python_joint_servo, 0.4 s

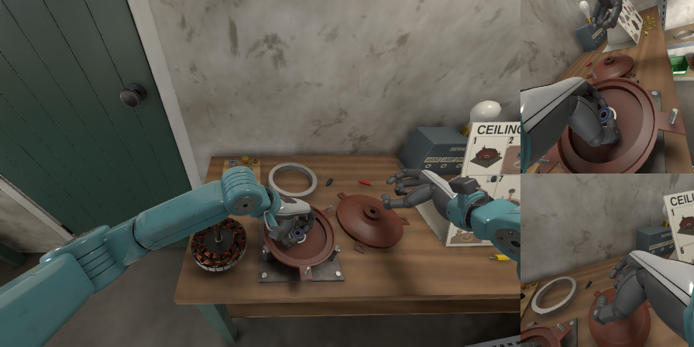R joints 11 42 12 138 39 -71 79, 508 -283 137, 44 62 -65, 82 -58 0, 27, tips 16 18 106, 16 76 108, 6 44 74. L joints 65 14 -66 102 54 -67 32, 446 -98 33, -26 -22 -94, -65 76 0, 13, tips 18 -26 106, 17 -66 108, 6 -44 65. Torso joints 199. Base. Head 0 43. Camera 198 0 477, 73 0 -68, 0 -100 0
right.servo_j([0.184, 0.727, 0.201, 2.406, 0.678, -1.242, 1.383])
right.gripper.move(0.027)
right.move_thumb(0.016, 0.018, 0.106)
right.move_index(0.016, 0.076, 0.108)
right.move_middle(0.006, 0.044, 0.074)
left.servo_j([1.136, 0.243, -1.149, 1.784, 0.950, -1.164, 0.555])
left.gripper.move(0.013)
left.move_thumb(0.018, -0.026, 0.106)
left.move_index(0.017, -0.066, 0.108)
left.move_middle(0.006, -0.044, 0.065)
torso.move(0.199)
base.move(0.000, 0.000, 0.000)
head.move(-0.002, 0.750)

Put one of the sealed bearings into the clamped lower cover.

right.move_thumb(0.016, 0.018, 0.107)
right.move_middle(0.006, 0.043, 0.074)
left.servo_j([1.148, 0.244, -1.140, 1.792, 0.962, -1.179, 0.560])
left.gripper.move(0.018)
left.move_thumb(0.018, -0.023, 0.107)
left.move_index(0.017, -0.068, 0.108)
head.move(-0.003, 0.748)
